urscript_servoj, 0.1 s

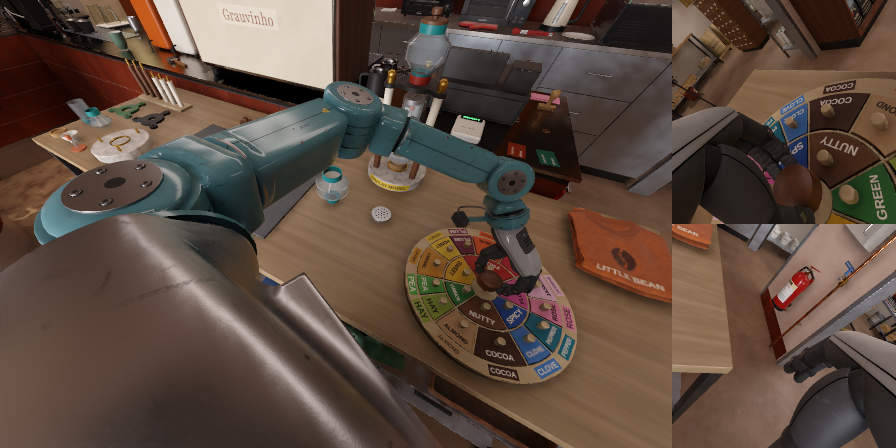R joints -5 49 49 139 55 -109 27, 328 -460 202, 0 0 -100, 94 -34 0, 96, tips 15 -12 123, 21 106 124, 4 106 125. L joints 91 23 -101 79 115 -48 -47, 501 14 76, -2 0 -100, 1 100 0, 36, tips 14 -21 124, 24 -71 125, 6 -71 125. Torso joints 313. Base. Head 52 52. Camera 113 59 522, 39 49 -78, 78 -62 0
servoj([-0.0918, 0.8490, 0.8528, 2.4323, 0.9650, -1.8955, 0.4769]) # right
rq_move(0) # right
set_thumb([0.015, -0.012, 0.123]) # right
set_index([0.021, 0.106, 0.124]) # right
set_middle([0.004, 0.106, 0.125]) # right
servoj([1.5952, 0.3933, -1.7621, 1.3802, 2.0047, -0.8357, -0.8150]) # left
rq_move(161) # left
set_thumb([0.014, -0.021, 0.124]) # left
set_index([0.024, -0.071, 0.125]) # left
set_middle([0.006, -0.071, 0.125]) # left
set_torso([0.313])
set_base([0.000, 0.000, 0.0000])
set_head([0.9017, 0.9007])

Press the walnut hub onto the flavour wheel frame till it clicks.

servoj([-0.0920, 0.8478, 0.8535, 2.4324, 0.9657, -1.8953, 0.4766]) # right
servoj([1.5637, 0.3381, -1.7602, 1.2883, 2.0191, -0.8394, -0.8821]) # left
rq_move(200) # left
set_thumb([0.018, -0.059, 0.110]) # left
set_index([0.021, -0.052, 0.119]) # left
set_middle([0.006, -0.052, 0.118]) # left
set_base([0.000, 0.000, 0.0002])
